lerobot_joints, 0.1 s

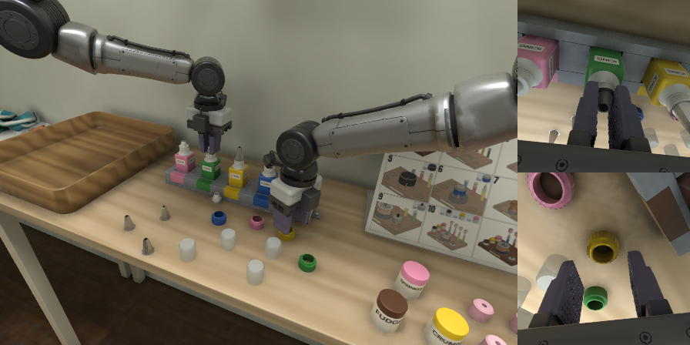R joints -6 32 -73 97 4 -64 14, 96 -140 51, 0 0 -100, 87 -50 0, 46. L joints -1 27 -61 104 12 -80 59, 209 106 120, 0 0 -100, -4 -100 0, 14. Torso joints 727. Base. Camera -349 -199 422, 82 25 -51, 33 -94 6
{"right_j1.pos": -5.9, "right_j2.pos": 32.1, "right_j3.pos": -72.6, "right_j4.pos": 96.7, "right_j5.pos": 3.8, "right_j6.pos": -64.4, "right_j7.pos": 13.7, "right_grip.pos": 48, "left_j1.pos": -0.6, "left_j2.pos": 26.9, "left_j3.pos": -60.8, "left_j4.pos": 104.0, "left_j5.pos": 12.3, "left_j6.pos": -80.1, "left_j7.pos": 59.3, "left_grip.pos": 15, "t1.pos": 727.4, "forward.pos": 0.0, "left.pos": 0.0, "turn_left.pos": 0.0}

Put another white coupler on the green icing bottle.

{"right_j1.pos": -5.9, "right_j2.pos": 32.1, "right_j3.pos": -72.6, "right_j4.pos": 96.7, "right_j5.pos": 3.8, "right_j6.pos": -64.4, "right_j7.pos": 13.7, "right_grip.pos": 48, "left_j1.pos": -0.6, "left_j2.pos": 26.9, "left_j3.pos": -60.8, "left_j4.pos": 104.0, "left_j5.pos": 12.3, "left_j6.pos": -80.1, "left_j7.pos": 59.3, "left_grip.pos": 26, "t1.pos": 727.4, "forward.pos": 0.0, "left.pos": -0.1, "turn_left.pos": 0.0}
